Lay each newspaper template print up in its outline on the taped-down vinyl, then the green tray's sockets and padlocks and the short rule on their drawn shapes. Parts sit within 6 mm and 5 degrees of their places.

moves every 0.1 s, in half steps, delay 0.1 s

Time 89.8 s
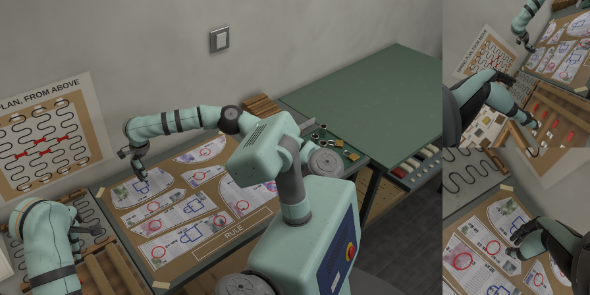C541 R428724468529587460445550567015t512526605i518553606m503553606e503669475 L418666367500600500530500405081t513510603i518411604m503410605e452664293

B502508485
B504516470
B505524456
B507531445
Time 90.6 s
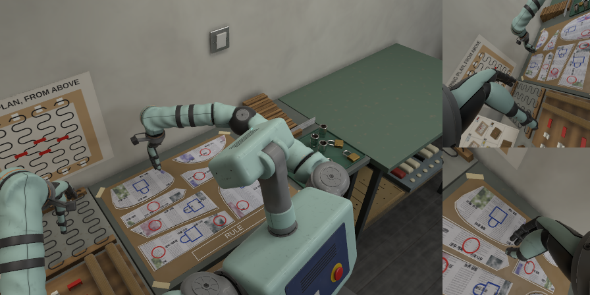C541 R439724484519587454463550578015t512526605i518553606m503553606e514669473 L406666388500600500507500400081t513510603i518411604m503410605e422664308

B507531444
B505525456
B504517470
B502508485
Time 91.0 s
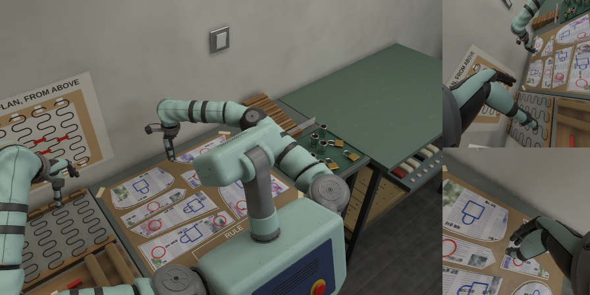C541 R449724494511587451477550583015t512526605i518553606m503553606e522669470 L400666405500600500490500401081t513510603i518411604m503410605e402664323

hold
hold
hold
R501498497
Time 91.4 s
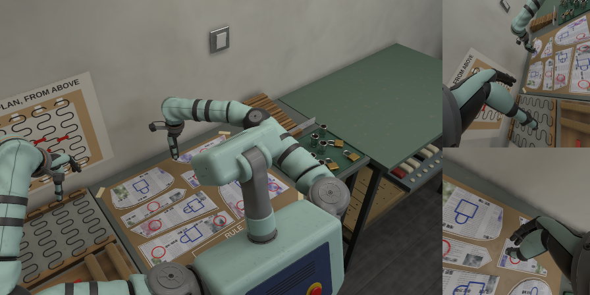C541 R452724496509587451479550584015t512526605i518553606m503553606e523669470 L401665408500600500487500401081t513510603i518411604m503410605e399664326

hold
hold
hold
R532496505505492502500
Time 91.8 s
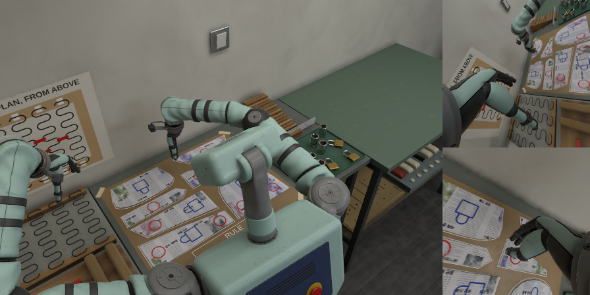C541 R451724495510587451479550584015t512526605i518553606m503553606e523669470 L400666408500600500487500401081t513510603i518411604m503410605e399664326

R563498510508484502500t500494500i500506500m500506500
R593498514512476505500t500488500i500511500m500511500
R612498519515470506500t500486500i500513500m500513500
R620498521516468507500
